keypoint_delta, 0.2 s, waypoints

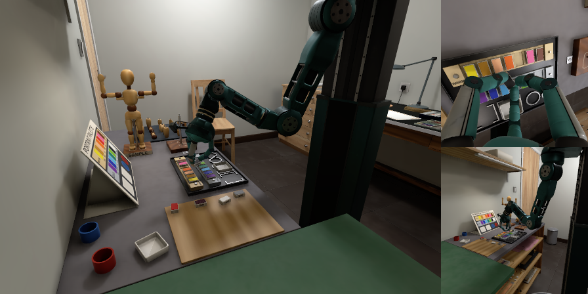R -93 346 775, -23 94 25, 32 -16 93, 18, tips 0 -22 152, 9 5 147, -18 10 152. Base. Camera 1215, 0 37 93, 100 1 0

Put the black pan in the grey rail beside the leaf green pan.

R497506546513498528513502496t500508497i500500500m510494495 B500500500
